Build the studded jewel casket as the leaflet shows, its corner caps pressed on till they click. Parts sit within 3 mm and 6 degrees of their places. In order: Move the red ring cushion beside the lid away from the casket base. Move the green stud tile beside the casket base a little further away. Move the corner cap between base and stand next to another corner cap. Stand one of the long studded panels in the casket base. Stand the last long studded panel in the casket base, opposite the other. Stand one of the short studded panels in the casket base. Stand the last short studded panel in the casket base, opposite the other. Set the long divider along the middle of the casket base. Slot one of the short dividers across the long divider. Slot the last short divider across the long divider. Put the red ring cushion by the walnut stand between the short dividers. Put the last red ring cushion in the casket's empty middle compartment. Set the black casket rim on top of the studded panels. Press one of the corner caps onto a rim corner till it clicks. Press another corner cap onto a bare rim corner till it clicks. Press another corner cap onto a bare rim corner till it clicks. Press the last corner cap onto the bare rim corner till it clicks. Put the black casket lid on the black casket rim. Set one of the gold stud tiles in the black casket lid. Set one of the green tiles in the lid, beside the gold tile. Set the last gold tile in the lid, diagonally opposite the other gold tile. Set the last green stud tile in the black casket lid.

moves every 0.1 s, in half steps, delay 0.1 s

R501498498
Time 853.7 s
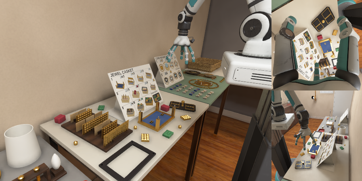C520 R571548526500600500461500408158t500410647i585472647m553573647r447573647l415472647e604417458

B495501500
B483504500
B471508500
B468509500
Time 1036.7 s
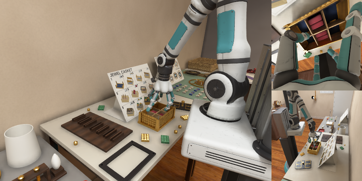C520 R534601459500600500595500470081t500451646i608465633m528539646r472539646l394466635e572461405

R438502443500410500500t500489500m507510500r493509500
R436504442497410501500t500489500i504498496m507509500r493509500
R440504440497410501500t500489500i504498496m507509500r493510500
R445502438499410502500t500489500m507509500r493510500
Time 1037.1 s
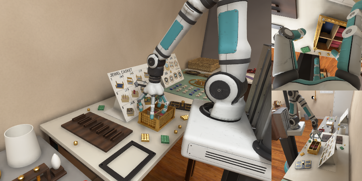C520 R521601446500600500593500536109t500437647i610464632m537550646r464550646l394466635e569461403

R450502434499410502500t500489500m507510500r493510500
R453502431499410502500t500489500m507510500r493509500
R457502429497410501500t500488500m506509500r493509500
R462502427497410501500t500491500i501500499m506509500r493509500
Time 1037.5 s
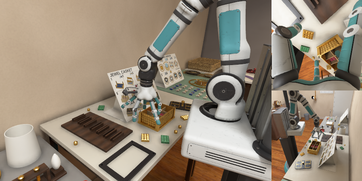C520 R510602431500600501551499586138t500422647i612463630m545562647r455562647l394466635e567461400

R468502425499410502500t500491500m506509500r494509500
R473504421499408502500t500491500m506508500r495508500
R476502419498408499500
R479504418498410499500
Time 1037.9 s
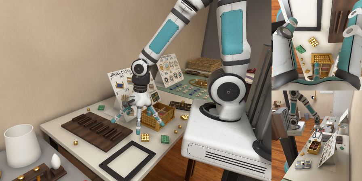C520 R504602415500600501486499599158t500411647i611464631m553573647r448573647l394466635e566461397

R479508418497410501500
R480520420497412501500
R484542434497426501500
R488562450497446501500
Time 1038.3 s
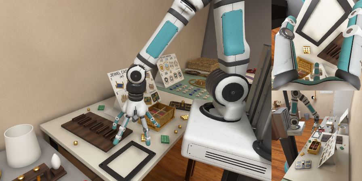C520 R499609397500600501427500569158t500410647i611464631m553573647r447573647l394466635e559462394

R495560472497470501500
R499542490499488502500
R500520500
hold
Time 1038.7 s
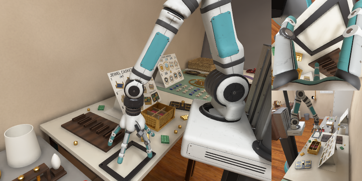C520 R498617394500600501421500562158t500410647i611464631m553573647r447573647l394466635e549465393

hold
hold
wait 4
R504510502
R504522502
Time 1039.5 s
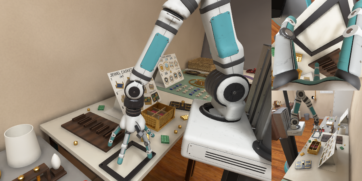C520 R498617394499600500421499562158t500410647i611464631m553573647r447573647l394466635e548466393

R502538501
R500546500
R502542501
R504528502
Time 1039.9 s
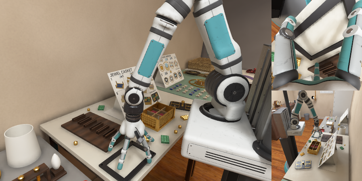C520 R498627394500600500421500562158t500410647i611464631m553573647r447573647l394466635e538470394

R504512502
hold
hold
Rt500502500m499498500r501498500l493498494
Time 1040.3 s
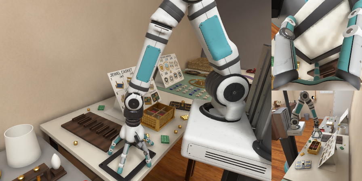C520 R498628394500600500421500562158t500409646i611464631m553573647r447573647l394466635e537471394

Rt500506500m497496500r503495500
Rt500509500m495493500r505493500
Rt500512500m493491500r506491500
Rt500513501m493490500r507490500
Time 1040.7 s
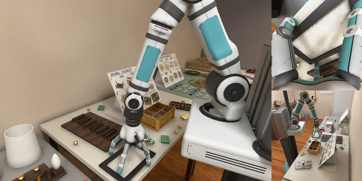C520 R499628394500600500421500562149t500417646i611464631m548566646r452566646l387464630e537471394

Rt500505502m498497501r502497501
Rt500510504i499500501m495493503r505493503l502500502
Rt500518504i496501503m492487504r509487504l506501505
R502502501500500500500t500520504i493502506m490485504r510485504l507502506
Rt500521502i494502505m489484502r511484502l506502505
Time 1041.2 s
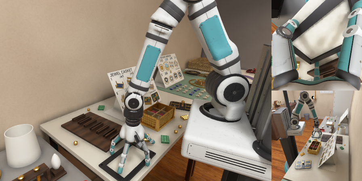C520 R498628394500600500421500562146t500418647i607465634m547565647r453565647l392465634e537471394

Rt500521502i494502505r510484502l506502505
Ri495502504m490484502l506502505
Rm492484502l506502505
R504500500r508484502l503501502
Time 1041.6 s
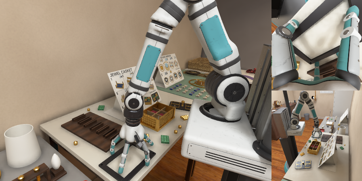C520 R498628394500600500421499562144t500418647i602467639m546565647r454565647l398467638e537471394

R504490500
R504472502i499500501l501500501
R505440507m493484502r507484502l503501502
R509414516
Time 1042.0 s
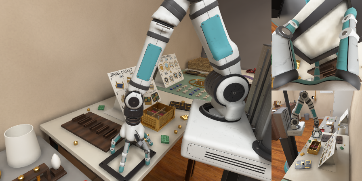C520 R499622395500600500421500562144t500418647i600468640m545564647r455564647l401468641e544467394

R520406538m494484502l501501500
R530410562
R541430584r506483502l501501501
R546452598m494483502l505501502
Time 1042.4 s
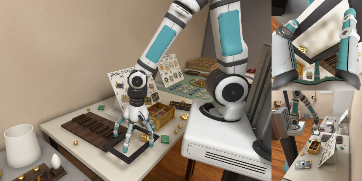C520 R503605404499600500421499562144t500418647i600467640m546564647r455564647l403469641e566461396

R551468608
R551476610r505483502l502500501
R553480611m495483502l504501502
R553480611
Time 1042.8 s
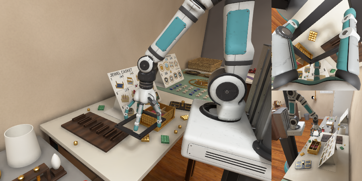C520 R514598427499600499421500562144t500418647i600467640m546564647r454564647l407469643e575460396

R552480613l502501501
R552480613r505483502l501501500
R552480613
R553482611
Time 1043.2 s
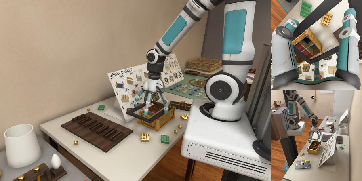C520 R524594450499600499421500562144t500417647i600467640m546564647r454564647l411471645e575460399

R551488610
R549498607
R541528584m496483502r504483502
R528554557
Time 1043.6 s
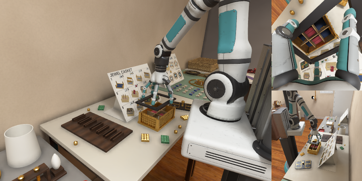C520 R535593472499600499421500562144t500417647i600467640m546564647r454564647l411471645e572462410

R514554528
R503540511
R502520501
Rm497482502r504482502
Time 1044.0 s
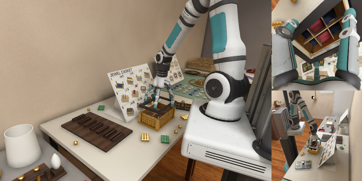C520 R537603478500600500421500562144t500417647i600467640m546563647r454563647l411471645e568464418

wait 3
Rm497483502r502483502
hold
hold
R501500498498500499500
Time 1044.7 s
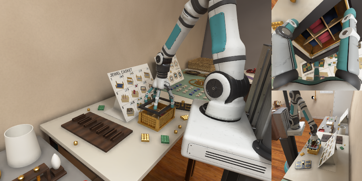C520 R537603478500600500421500562144t500417646i600467640m546563647r454563647l411471645e568464418

hold
R501506498
R501510498502500501500m498483502
R501514498
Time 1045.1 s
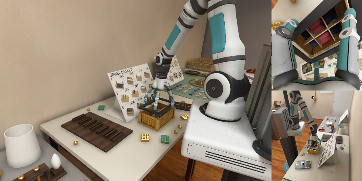C520 R537605478500600500421500562144t500416646i600467640m546563647r454563647l411471645e567464419

R500512500501500503500
R500508500r502482501
hold
hold
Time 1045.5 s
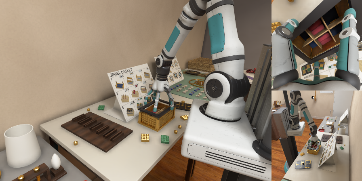C520 R537607478499600500421499562143t500416646i600467640m546562648r454562647l411471645e567465420

Rm499483501r501483501
hold
R502504501
R502512501
R501514498
R501512498
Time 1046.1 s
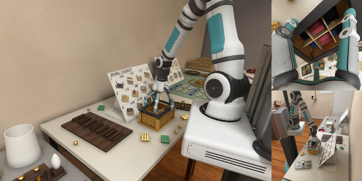C520 R537609478499600500421499562143t500416646i600467640m546562648r454562647l411471645e566466422

hold
hold
Rm500483501
hold
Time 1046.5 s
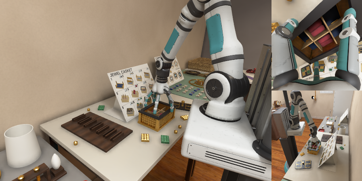C520 R537610478499600500421499562144t500415646i600467640m546562647r454562647l411471645e566466423

R500500500t500518503m497490501r501487501
Rt500506502m500496501r500496501
Rt500499500m500501500r500501500
Rr499501500
Rm501501500
Rt500500501r499501500
R503498499t500498500m503502500r498502500
Rt500496500i504499497m504505500r495506500l492497496
Ri507498495m504506500r496506500l487496492
Rt500500501i507498494l487496492
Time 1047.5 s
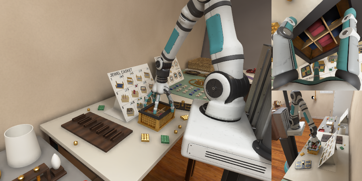C520 R537610478499600500421499562158t500409646i603467638m551569647r449569647l404469642e566466423

Rt500502501i507498494l488496492
Ri507498494m500501499l491497494
Ri506498495l493497494
Rt500501500r500501500l494498495
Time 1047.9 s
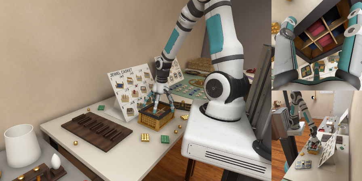C520 R537610478499600500421499562158t500411647i611464631m552571647r448571647l392465633e566466423

hold
R500496500
R500484500
R499468497500502500500
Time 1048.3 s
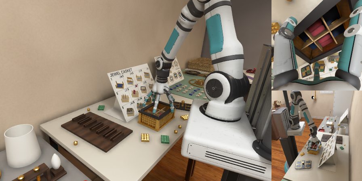C520 R537609478499600500421499562158t500412647i612463630m552571646r448572647l387463629e566466422

R486448488500508500500
R467438477500516500500t500501500m498498501r500499500
R441460461500526500500t500505500m496495501r503496500
R423490449500534500500t500508500m495493500r504494500
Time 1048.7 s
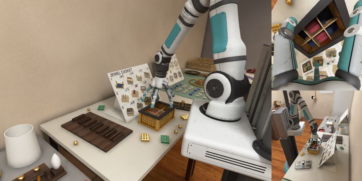C520 R532599474499600501427499568158t500413647i612463630m551570647r448571647l387463629e568463413

R416506445498538499500t500510500m494492500r506493500
R416508445497540501500t500509499m494492499r506492499
R416510445499540502500t500507499m494492499r506492499
R414510444499540502500t500505500m494491500r506492500
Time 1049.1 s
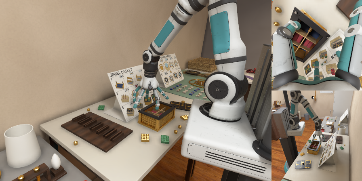C520 R514600462500600500449500586133t500425647i612463630m543559647r456561647l387464629e562463411

R414508444499540502500t500506500m494491500r506492500
R417510443499538502500t500507500m493491500r506491500
R416510445499538502500t500508500m493491500r506491500
R416510445499540502500t500508500m493491500r507491500
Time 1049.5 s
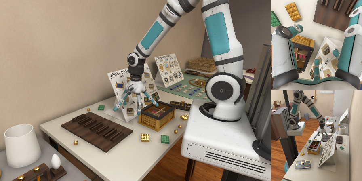C520 R496602450501600501476499597111t500433646i612463630m536549646r463551647l387464629e553466411

R416508445499540502500t500508500m493491500r507491500
R416508445499538502500t500508500m493491500r507491500
R416508445499538502500t500508500m493490500r507490500
R416508445499540502500t500509500m493490500r507490500
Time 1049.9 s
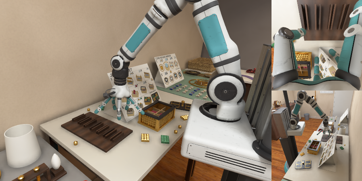C520 R478604438501600501505499600086t500443647i612463630m527538647r471540647l387464629e542470409

R416508445499540502500t500509500m493490500r507490500
R419508444499538502500t500510500m493491500r507491500
R418508446499538502500t500511500m493491500r507491500
R418508446499540502500t500511500m493491500r507491500
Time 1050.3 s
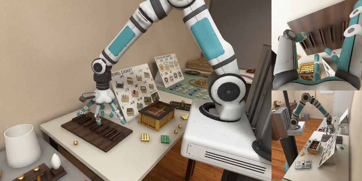C520 R459606426501600501534499594059t500455647i612463630m519527647r480529647l387464629e531476406

R418508446499540502500t500511500m497495500r503495500
R420508447499538502500t500511500m497496500r503495500
R426520452499534502500t500511500m499498500r503496500
R438532459499530502500t500501499m498498499r502498499
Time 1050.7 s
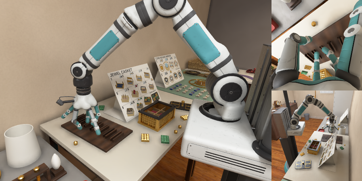C520 R441608414501600500559499580038t500470647i612463630m514520647r485521647l387464629e520485402

R463538475499518502500t500506497i499500501m496494497r505493497l501500501
R487532491t500503500i500500499m500499500r501499500l500500499
R500518500501502503500t500502501m501501501
Rt500502502
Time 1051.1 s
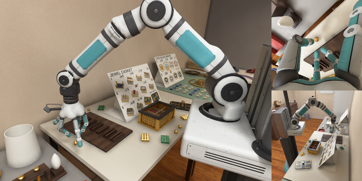C520 R434616410501600500568499573029t500475646i610464632m513517646r488518646l389464631e514490400

R503498499t500503499i502499498m498498499r502497499l498499498
Rt500502500i502499498m500501500r499500500l498499498
Rr499501500
Ri504499496l496499496
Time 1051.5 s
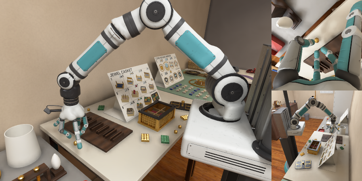C520 R434616409500600500568500573029t500477646i609464633m513518646r487518647l391464632e514490400

R504496502m501501500
hold
R503496504i503499498
hold
R504498502i503499497
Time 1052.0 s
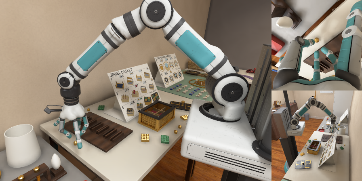C520 R434616410500600500568500573030t500477646i610464631m513519646r486519647l390464632e514490401

hold
hold
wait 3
R502508501
R502520501
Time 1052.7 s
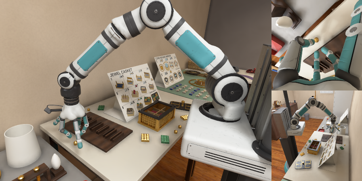C520 R434617410500600500568500573030t500477646i613463629m513519646r486519647l390464632e514490401

R503536499
R503546499
R504542500
R502526501
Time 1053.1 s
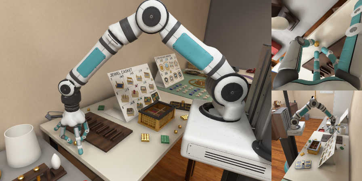C520 R434626410500600500568499573030t500477646i613463629m513519646r486519647l390464632e510495401

R502510501
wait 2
Rt500502500m499499500r501499500l497499497
Rt500505500m498496500r503496500
hold
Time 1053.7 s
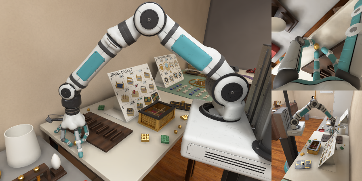C520 R434627410500600500568500573027t500479647i613463629m513518646r487517647l390464632e510496401

Rt500505500m497496500r503496500
Rt500505500m497496500r503496500
Rt500505500m497496500r503496500
Rt500505500m497496500r503495500
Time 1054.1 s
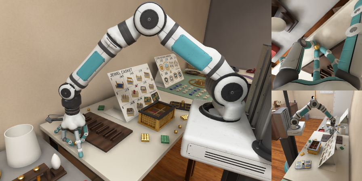C520 R434627410500600500568500573017t500484647i613463629m510514647r490514647l390464631e510496401

Rt500501499m499499499r501498499
Rt500508495i497501502m495494496r505493495l499500499
Rt500516489i494502505m491489491r509488490l502501502
Rt500520487i494502505m489485489r511485488l505502504
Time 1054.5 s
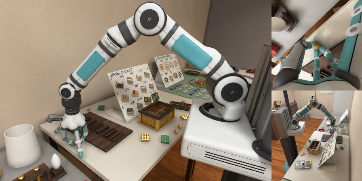C520 R434627410500600500568500573014t500486647i611464631m509512647r491512647l390465632e510496401

Ri494502505l506502505
R504498502i494502505m490486490l506502505
Ri494502504l506502505
Ri494502504l504501503
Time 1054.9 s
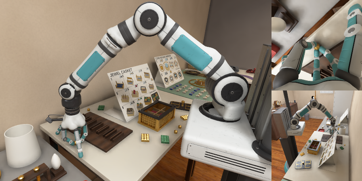C520 R434627410500600500568500573012t500487646i603467637m509512646r491512646l398467638e510496401

R502494501i494502504r511486490
R502482501i493502504
R507466504500496500500i493502504
R529448518500482500500i493502504
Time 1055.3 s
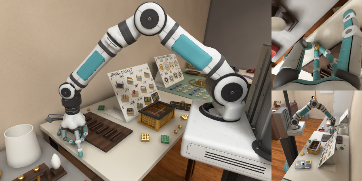C520 R434625410500600500568500573012t500487646i596469642m509512646r491512646l400468640e511494401

R555438537500466500500
R581448556498450499500
R599464568498440499500
R608472573500434500500
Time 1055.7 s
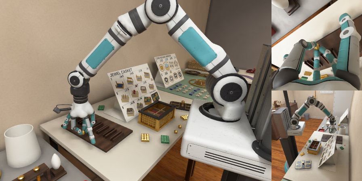C520 R450614421500600500539500592012t500487646i590470645m509512646r491512646l400467640e524481405

R608472573500432500500
R608474573501432498500i499501500l501500500
R608474573501432498500
R608474573501432498500
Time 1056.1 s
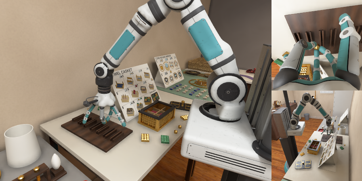C520 R473608436499600500490500599012t500487646i589471645m509512646r491512646l401468640e539472410

R608472573501434498500l504501502
R607472575501434498500l506502503
R606474574501434498500
R599476568501436498500l505502503
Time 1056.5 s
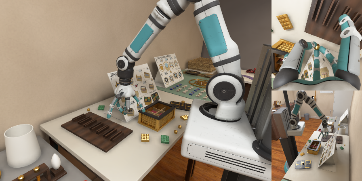C520 R493603450499600500449500586012t500487646i589471645m509512646r491512646l405469642e553466412

R588480560501444498500l505502502
R561496543501462498500
R533512523501480498500
R511512508501492498500
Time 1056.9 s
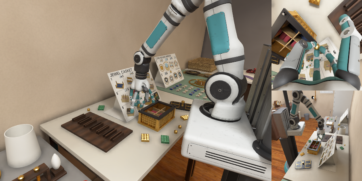C520 R509602461499600500422500563012t500487646i589471645m509512646r491512646l411471645e559464413

hold
R502498501
hold
hold
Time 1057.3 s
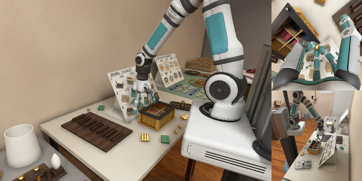C520 R509602461500600500422500562012t500487646i589471645m509512646r491512646l411471645e559465414

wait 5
R501500498
hold
hold
hold
R502504501
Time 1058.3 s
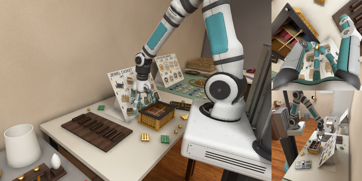C520 R509602461500600500422500562012t500487646i589471645m509512646r491512646l411471645e559465414

R502510501
R500514500
R501514498
R503516499
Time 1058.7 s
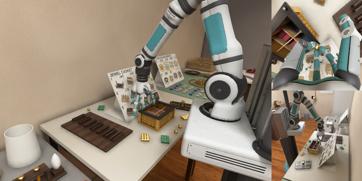C520 R509606461500600500422500562012t500487646i589471645m508512646r491512646l411471645e557466415

R503518499
R502520501
R501520498
R501518498
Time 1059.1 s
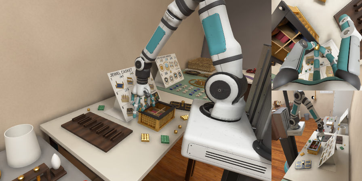C520 R509608461500600500422500562012t500487646i589471645m508511645r491511646l411471645e556466417

hold
R503510499
R503504499
R503498499
R503492499
